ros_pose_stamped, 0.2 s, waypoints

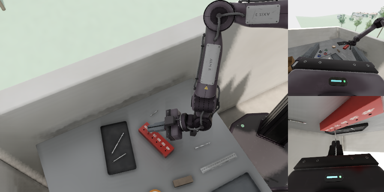R 458 -594 901, 39 -80 -45, 90 43 0, 3. L 476 104 1210, 30 -95 -7, -95 -30 -2, 110. Camera 830 -417 1867, -44 -24 -87, -46 89 -1
right_pose: {position: {x: 0.4584, y: -0.5945, z: 0.9007}, orientation: {x: 0.455, y: 0.721, z: -0.277, w: 0.443}}
right_gripper: {position: 0.0030}
left_pose: {position: {x: 0.4757, y: 0.1044, z: 1.2096}, orientation: {x: 0.586, y: -0.438, z: 0.555, w: 0.396}}
left_gripper: {position: 0.1100}

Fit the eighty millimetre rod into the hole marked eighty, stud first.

right_pose: {position: {x: 0.4586, y: -0.5942, z: 0.8940}, orientation: {x: 0.455, y: 0.722, z: -0.276, w: 0.443}}
right_gripper: {position: 0.0000}
left_pose: {position: {x: 0.4757, y: 0.1044, z: 1.2095}, orientation: {x: 0.586, y: -0.438, z: 0.555, w: 0.396}}
